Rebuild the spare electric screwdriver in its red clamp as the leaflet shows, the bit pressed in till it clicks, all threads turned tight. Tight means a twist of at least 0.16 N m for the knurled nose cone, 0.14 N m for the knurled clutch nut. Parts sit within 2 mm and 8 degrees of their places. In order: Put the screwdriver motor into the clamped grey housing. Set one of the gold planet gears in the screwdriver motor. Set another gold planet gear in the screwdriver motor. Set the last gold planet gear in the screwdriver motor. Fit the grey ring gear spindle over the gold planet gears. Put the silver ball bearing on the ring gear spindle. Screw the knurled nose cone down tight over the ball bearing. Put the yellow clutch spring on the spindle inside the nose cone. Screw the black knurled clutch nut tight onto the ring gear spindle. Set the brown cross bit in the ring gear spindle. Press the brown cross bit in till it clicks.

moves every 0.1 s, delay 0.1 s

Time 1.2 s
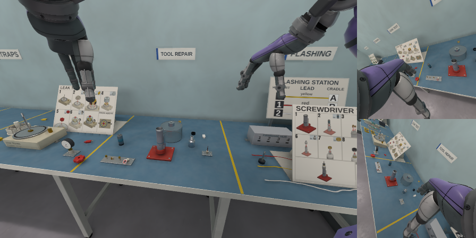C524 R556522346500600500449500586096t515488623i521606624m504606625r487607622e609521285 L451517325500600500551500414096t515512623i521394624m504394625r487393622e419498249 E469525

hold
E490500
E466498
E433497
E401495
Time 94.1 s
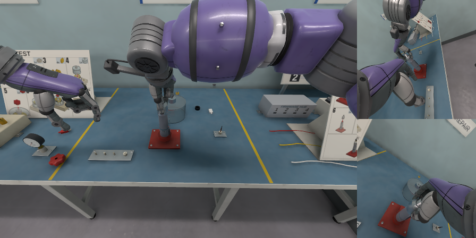C540 R486564341500600500512500599028t511526624i524568625m507569625r490542556e557511295 L441555313499600500412500452032t515486624i515421626m506456574r490460565e376524246 E500540

R500500500500506500500t511528490r500501499
R500500500500506500500
R500500500500506500500
R500500500500506500500
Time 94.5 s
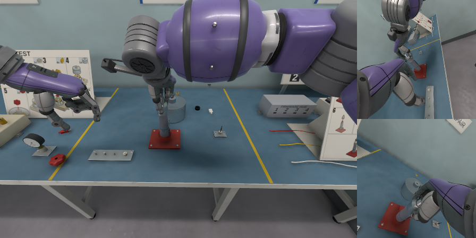C540 R486564341500600501521500598028t513526624i524568625m507569625r490543555e554511295 L441554313499600500412500452032t515486624i515421626m506456574r490460565e376524246 E500540

R501500500499506500500
R501500500499506500500t511528490i497486496
R500500500500499500500
hold
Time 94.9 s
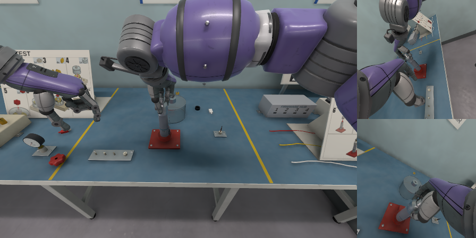C540 R486564341500600500526500597028t514526624i524568625m507569625r490543555e553511296 L441555313499600500412500452032t515486624i515421626m506456574r490460565e376524246 E500540

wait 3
Rt506521494i498490498m499490497
R500499500t502506499i499497499m500497499
Rt500499500i500501500m500501500
Rt500499500i500501500
R500498499t501499500i500502500m500501500
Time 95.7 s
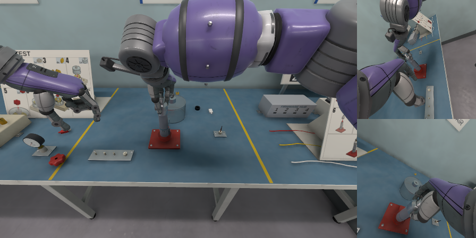C540 R486564341500600500523500597031t514524624i524569625m506570625r490543555e553511296 L441555313499600500412500452032t515486624i515421626m506456574r490460565e376524246 E500540

R500496500t501498500i500502500m500502500
R500492500t500493500i500506500m500506500r500499502
R500486500t500491500i500509500m500509500r500499505
R500478500i500506500m500506500r500499505
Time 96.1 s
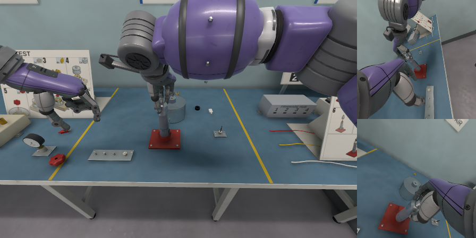C540 R486562341500600500523500597037t515521624i524573625m506574625r490543556e553510295 L441554313499600500412500452032t515486624i515421626m506456574r490460565e376524246 E500540

R502472499m500502500r500499505
R511474498r500499505e510485494
R523484496r500499505
R534501494500499500500
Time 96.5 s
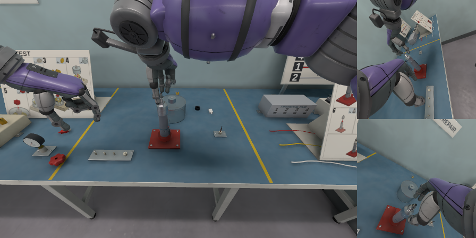C540 R488551341500600500523500597050t515514624i524579625m506579625r490541563e555506294 L441555313500600500412500452032t515486624i515421626m506456574r490460565e376524246 E500540

R541518494
R543526493500499500500e544514492
R543527493e543514489
R538525493500499500500e536511488
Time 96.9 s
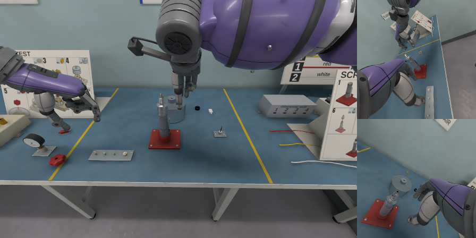C540 R505557338500600501522499598050t515514624i524579625m506579625r490541566e572508290 L441555313500600500412500452032t515486624i515421626m506456574r490460565e376524246 E500540

R535523494
R529519495499498499500
R522515496
R516511497
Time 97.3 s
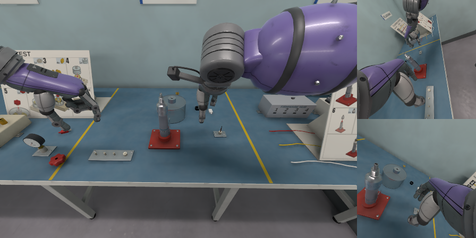C540 R519566335500600501520500598050t515514624i524579625m506579625r490541566e586514285 L440555313499600500412500452032t515486624i515421626m506456574r490460565e376524246 E500540

R510507499
R505503500
R501501500500500500500
hold
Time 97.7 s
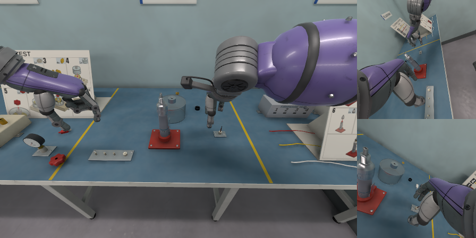C540 R524570334500600500520500598050t515514624i524579625m506579625r490541566e591516283 L441555313499600500412500452032t515486624i515421626m506456574r490460565e376524246 E500540

hold
hold
B507503500
B518507500
B530512499
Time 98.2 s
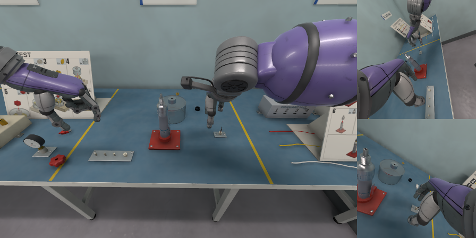C540 R524569334500600501520499598050t515514624i524579625m506579625r490541566e590516284 L440554313499600501412500452032t515486624i515421626m506456574r490460565e376524247 E500540

R499502503 B541516499
B550520499
B556522500
B557523499
